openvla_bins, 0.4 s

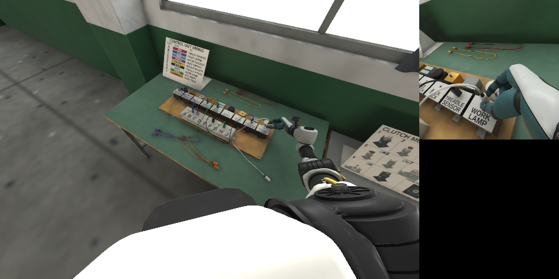R 366 -88 864, -73 12 68, 37 -76 53, 2, tips 16 35 125, 16 59 125, 6 45 64, -11 42 57, -22 42 52. Base. Head -12 57. Camera 781, 0 -54 -84

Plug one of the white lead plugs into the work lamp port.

123 129 133 128 124 130 0 128 128 128 128 128 128 128 128 128 128 128 128 128 128 128 128 128 128 128 128
